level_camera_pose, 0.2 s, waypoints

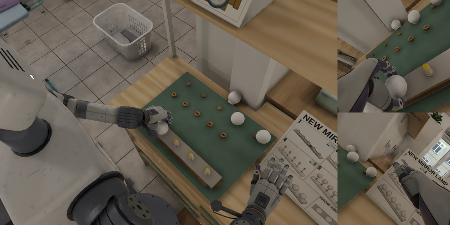R 204 887 232, 27 88 38, 51 -47 72, 30, tips 55 104 75, 27 143 97, 4 153 102, -17 145 97, -40 123 85. L -138 944 503, 0 100 -1, -72 -1 -69, 52, tips 15 -12 125, 24 -79 126, 7 -80 126, -10 -40 66, -22 -39 60. Base. Camera 1022, -10 85 52, 99 12 0
R551722308527588538551453572030t500500500i500500500m500500500r500500500l500500500 L466736376500600499428499431052t500500500i500500500m500500500r500500500l500500500 B500500500

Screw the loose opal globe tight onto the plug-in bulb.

R551722308528588538552453571030i500499501 L466736376500600500446500416033t500496500i500504500m500504500 B500501500
